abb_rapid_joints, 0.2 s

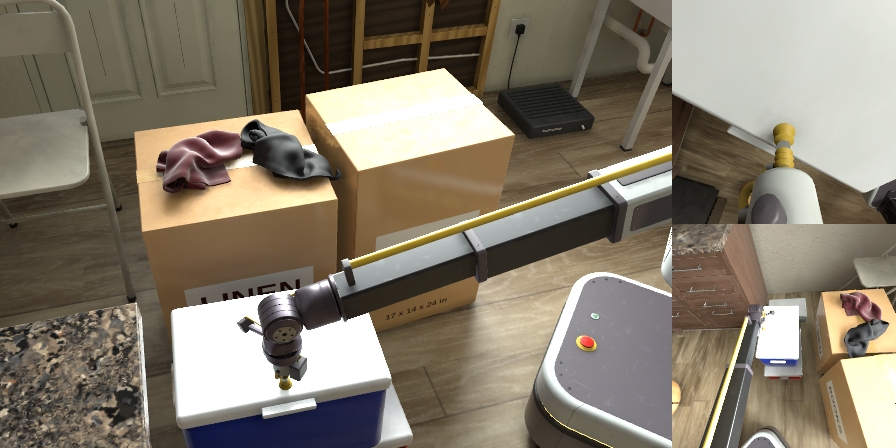R joints -45 78 223 215 0 -79 41, 686 634 477, -1 0 -100, 7 -100 0, 40. Torso joints 358. Camera 281 1187 1496, 36 -65 -67, -87 -49 1
MoveAbsJ [-44.9,78.2,222.8,215.5,0.1,-78.6,41.1], vmax, fine, tool0;
g_MoveTo 40.0;
Set_torso [357.9];

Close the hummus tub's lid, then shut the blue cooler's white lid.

MoveAbsJ [-44.9,78.2,222.4,215.1,0.1,-78.5,41.1], vmax, fine, tool0;
